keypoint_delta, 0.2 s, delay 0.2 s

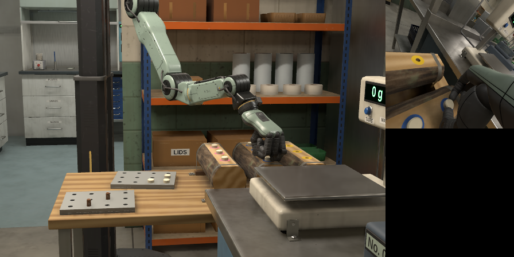R 239 390 1535, 0 100 0, 67 0 -74, 8, tips 22 36 129, 24 72 131, 8 53 82, -13 50 72. Base. Camera 1302, 0 18 98, 100 -1 0

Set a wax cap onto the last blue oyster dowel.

R500492500497501503503501497t500499500i500501500m500500499r500500500 B500500500
